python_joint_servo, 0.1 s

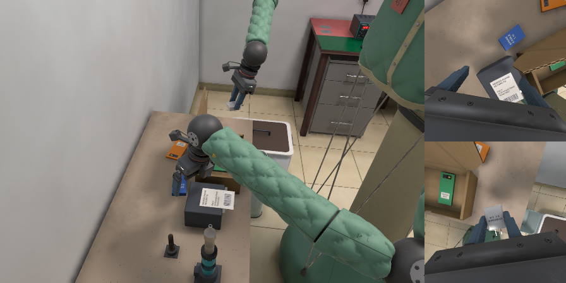R joints 43 67 -80 133 38 -71 -116, 516 -278 146, 29 4 -96, 15 -99 0, 37. L joints 40 34 -56 104 50 -86 -4, 735 102 142, 13 -15 -98, -85 -53 -3, 110. Torso joints 854. Camera 815 724 814, -16 -75 -64, -98 18 3
right.servo_j([0.748, 1.168, -1.388, 2.327, 0.662, -1.235, -2.024])
right.gripper.move(0.037)
left.servo_j([0.698, 0.599, -0.985, 1.809, 0.876, -1.507, -0.069])
left.gripper.move(0.110)
torso.move(0.854)

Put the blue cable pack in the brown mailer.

right.servo_j([0.749, 1.158, -1.386, 2.323, 0.663, -1.243, -2.015])
right.gripper.move(0.033)
left.servo_j([0.774, 0.571, -1.007, 1.669, 0.989, -1.487, -0.365])
